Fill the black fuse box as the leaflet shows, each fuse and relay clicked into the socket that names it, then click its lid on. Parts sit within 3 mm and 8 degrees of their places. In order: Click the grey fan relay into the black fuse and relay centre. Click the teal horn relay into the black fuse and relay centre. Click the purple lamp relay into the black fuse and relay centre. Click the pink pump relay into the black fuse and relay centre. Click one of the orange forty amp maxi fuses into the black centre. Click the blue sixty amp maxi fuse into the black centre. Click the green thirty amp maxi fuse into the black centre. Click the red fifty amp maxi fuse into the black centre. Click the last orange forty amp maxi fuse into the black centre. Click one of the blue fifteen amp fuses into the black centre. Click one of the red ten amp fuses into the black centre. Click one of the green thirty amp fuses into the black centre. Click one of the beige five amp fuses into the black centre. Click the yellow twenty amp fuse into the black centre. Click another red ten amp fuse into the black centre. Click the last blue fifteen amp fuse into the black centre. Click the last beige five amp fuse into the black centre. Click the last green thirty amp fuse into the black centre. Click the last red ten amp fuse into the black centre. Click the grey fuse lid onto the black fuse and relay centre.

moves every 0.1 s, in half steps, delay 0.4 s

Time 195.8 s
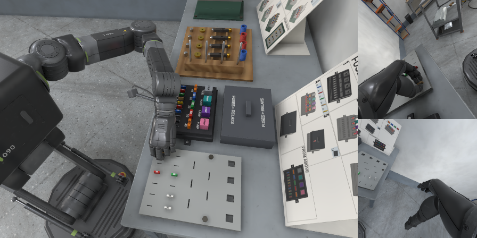C554 R429584256500600500590500457096t515488623i521606624m504606625r487607622l472604602e356565213 L475661334500600493517507598006t515464624i524442625m506444625r490460566l479461559e459621434

L498494501t501492497i499502499m499504498r500500498l500500498
L498484501t501487496i499503499m499506498r500500497
L500468503i499504498m499506497l501500497
L499452506i499505498r500500497
L506446523m500506497r500500497l501499498
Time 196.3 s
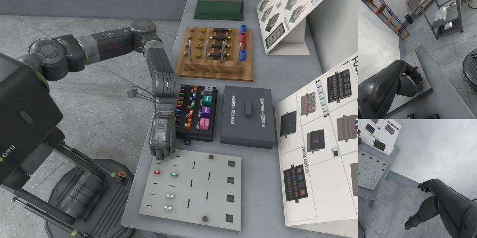C554 R429584256500600500590500457096t515488623i521606624m504606625r487607622l472604602e356565213 L475661334500600493517507598003t515463624i524445625m507446625r490460566l479461559e459621434

L519450549l500500498
L527462573r500500497l500500498
L530478583
L530492586r500499497l500499498
L534498588501500502500
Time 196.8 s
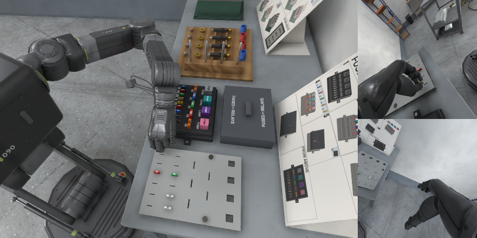C554 R429584256500600500590500457096t515488623i521606624m504606625r487607622l472604602e356565213 L476651338500600493517507598001t515461624i524444625m506446625r490460562l479460556e459618435

L531502580
L525508567r500499498l500499498
L517512548
L510514528
L503512513r500499499
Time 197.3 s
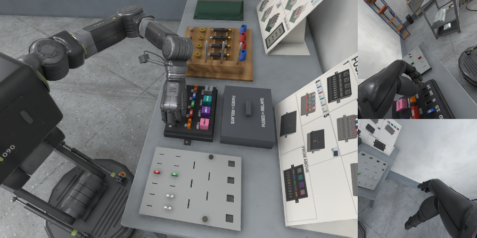C554 R429584256500600500590500457096t515488623i521606624m504606625r487607622l472604602e356565213 L485648359500600493517507598001t515461624i524444625m507446625r490459558l478459553e449612447

hold
hold
hold
hold
hold
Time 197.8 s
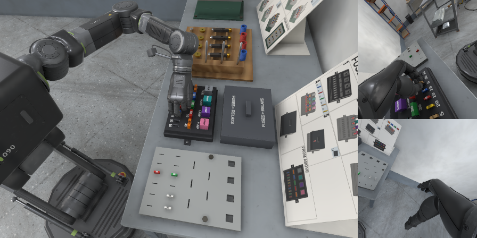C554 R429584256500600500590500457096t515488623i521606624m504606625r487607622l472604602e356565213 L489651368499600493517507598001t515461624i524444625m507446625r490458556l478458551e444610451

hold
L498498497
hold
L499498498
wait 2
L497504500499506498500t500485494i499507497m499508495
L497510500499512498500t501482493i498508497m499510495r499499500
L497512500500510500500i498508497
L499510498
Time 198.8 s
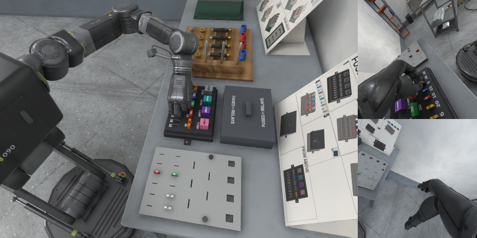C554 R429584256500600500590500457096t515488623i521606624m504606625r487607622l472604602e356565213 L489651368499600493517507598001t515461624i524444625m507446625r490458556l478458551e445610451

L500510500
L498510501
L498512501
L498512501
L500512503
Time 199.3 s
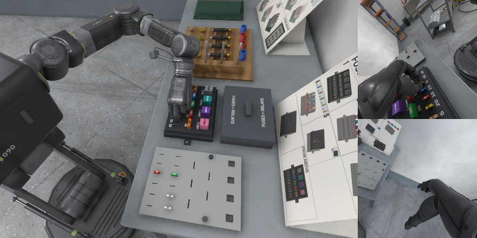C554 R429584256500600500590500457096t515488623i521606624m504606625r487607622l472604602e356565213 L489654368499600493523507597000t515461624i523445625m507447625r490457556l478458551e445611450

hold
hold
L498514501t501481492i499508496m499511494
L500518503t501480492i499509497m499512494
L498520504
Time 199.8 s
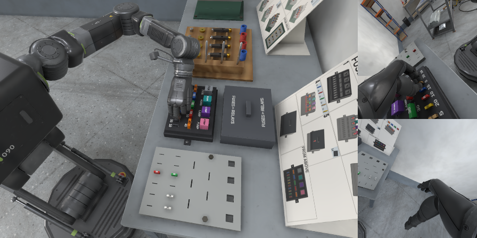C554 R429584256500600500590500457096t515488623i521606624m504606625r487607622l472604602e356565213 L489655368500600492523508597000t515460624i523445625m507446625r489457556l478458551e445612450

L498522504
L498522504
Lt503479491m497510495
hold
hold
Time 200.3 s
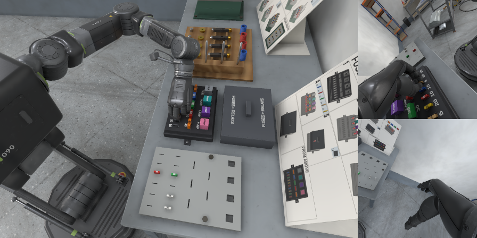C554 R428584256500600500590500457096t515488623i521606624m504606625r487607622l472604602e356565213 L489655368500600492523508597000t515461624i524446625m508447625r489457556l478458551e445612450

hold
hold
L503508500t502489496i499504498m500505498
L502498499t501500500i500500501m500501500e505496496
L503498498t500501500i500499500m500499500e505496496
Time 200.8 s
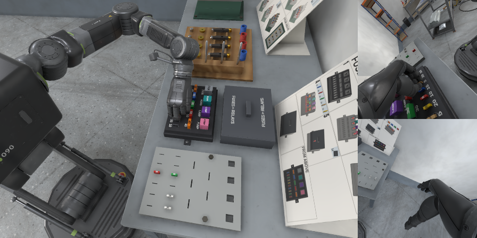C554 R428584256500600500590500457096t515488623i521606624m504606625r487607622l472604602e356565213 L488656368500600492523508597000t514461624i524446625m505447624r489457556l478458551e445612450

L500496497t500501500i500499500m500499500e503496498
L499484496t499502500i500498499m500498499e503498498
L498470488t499503500i500497500m500498500e508498494
L497466464t499503500i500497500m500498500e520504484
L495474435500498500500i500497500m500497500r500501502l500501501
L493484408500496500500m501497500r500500504l501503503
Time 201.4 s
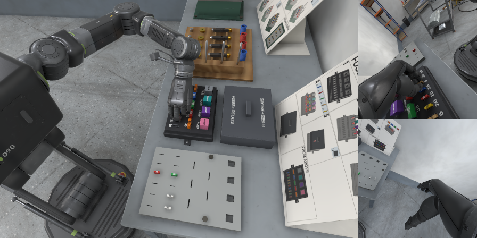C554 R429584256500600500590500457096t515488623i521606624m504606625r487607622l472604602e356565213 L489655368499600493523507597003t515462624i524444625m505445625r489457556l478458551e445611450

L494492390t501501500m501497501r500501504l501502505
L493498385500498500500r500502507l501501503
L493500385500496500500l500500502
L493502385l500500502e553516419
L493506388499498498500m500499500r500500502e548512419
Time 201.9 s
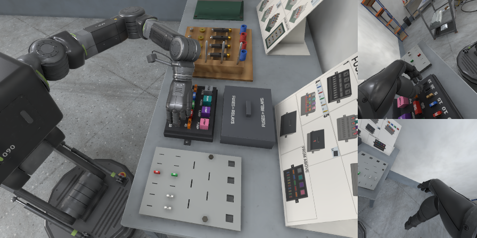C554 R429584256500600500590500457096t515488623i521606624m504606625r487607622l472604602e356565213 L488649356499600493522507597010t514466624i524440625m505442624r490458558l478460552e452614444

L495514407499496498500l501500502
L494522428r500500501l501500502
L496526457
L497524480499498498500l500500502
L499514496
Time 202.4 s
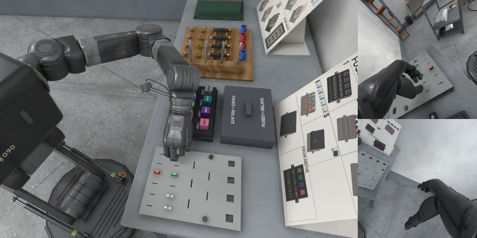C554 R429584256500600500590500457096t515488623i521606624m504606625r487607622l472604602e356565213 L487650326499600493519507598012t515467624i524440625m506440625r490460565l478461557e467619423

hold
hold
hold
hold
hold
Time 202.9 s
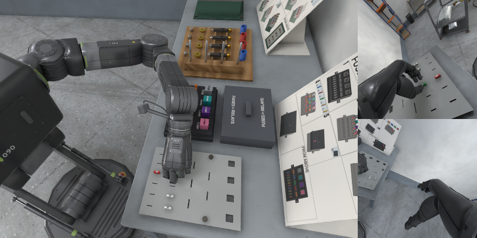C554 R429584256500600500590500457096t515488623i521606624m504606625r487607622l472604602e356565213 L486656315500600493517507598012t515467624i524440625m506439625r490460566l478461559e470622414

L498498504
hold
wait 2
L498506501
L497514500
L497518500
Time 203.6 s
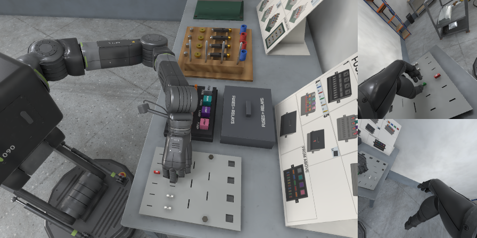C554 R429584256500600500590500457096t515488623i521606624m504606625r487607622l472604602e356565213 L486656316500600493517507598012t515467624i524440625m506439625r490460566l478461560e470622415

L498516501t500498500i500502500m500502500
L498512501t500496500i500504500m500505500
L498506501
L498502501t500496500i499504500m500505500
Lt500497500i499504500m500505500
Lt500497500i500504500m500505500
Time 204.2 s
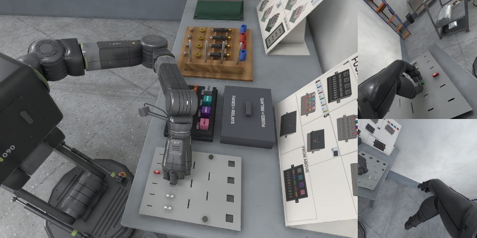C554 R429584256500600500590500457096t515488623i521606624m504606625r487607622l472604602e356565213 L486660316500600493517507598012t515467624i524440625m506439625r490460566l478461560e469624415

Lt500499499i500500499m500501499
Lt500494498i499501499m500502498r500500499l501500499
L498494501t501489496i499503498m500503497r500500497l501500497
L498482501i499505499m500504498
L499462506r500500497
